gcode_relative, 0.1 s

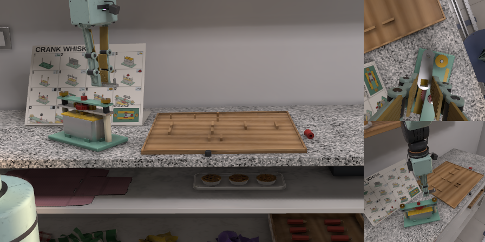R 273 -483 204, -1 -2 -100, -34 94 -1, 27. Base. Camera -1131 209 492, 79 -55 -27, -58 -81 -3

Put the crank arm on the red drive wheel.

G91 G1 X10.9 Y11.3 Z-3.2 A0.0 B0.0 C-1.5 S0.0
